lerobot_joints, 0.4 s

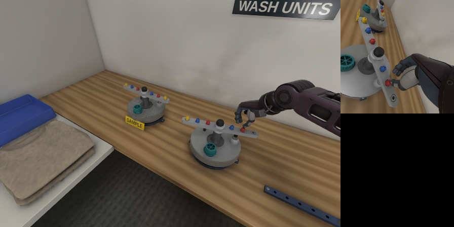R joints 98 19 -100 71 98 -49 2, 604 32 166, 1 0 -100, 64 77 0, 14, tips 12 27 104, 20 54 105, 5 54 105, -9 34 55, -18 32 50. Torso joints 607. Base. Camera 120 42 540, 66 40 -63, 52 -85 0
{"j1.pos": 98.3, "j2.pos": 18.8, "j3.pos": -99.8, "j4.pos": 71.3, "j5.pos": 98.3, "j6.pos": -48.7, "j7.pos": 1.9, "grip.pos": 18, "thumb_x.pos": 11.7, "thumb_y.pos": 27.1, "thumb_z.pos": 103.6, "index_x.pos": 19.8, "index_y.pos": 53.8, "index_z.pos": 105.5, "middle_x.pos": 5.5, "middle_y.pos": 53.9, "middle_z.pos": 105.2, "ring_x.pos": -8.5, "ring_y.pos": 33.9, "ring_z.pos": 55.2, "little_x.pos": -18.2, "little_y.pos": 32.4, "little_z.pos": 50.4, "t1.pos": 606.8, "forward.pos": 0.0, "left.pos": 0.0, "turn_left.pos": 0.0}

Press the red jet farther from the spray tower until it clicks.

{"j1.pos": 102.6, "j2.pos": 20.5, "j3.pos": -99.0, "j4.pos": 74.0, "j5.pos": 97.6, "j6.pos": -52.4, "j7.pos": 8.0, "grip.pos": 29, "thumb_x.pos": 16.0, "thumb_y.pos": 17.0, "thumb_z.pos": 106.9, "index_x.pos": 19.8, "index_y.pos": 53.9, "index_z.pos": 105.6, "middle_x.pos": 4.9, "middle_y.pos": 54.0, "middle_z.pos": 105.1, "ring_x.pos": -8.6, "ring_y.pos": 33.8, "ring_z.pos": 55.2, "little_x.pos": -17.9, "little_y.pos": 32.4, "little_z.pos": 50.4, "t1.pos": 606.3, "forward.pos": 0.2, "left.pos": 0.0, "turn_left.pos": 0.0}
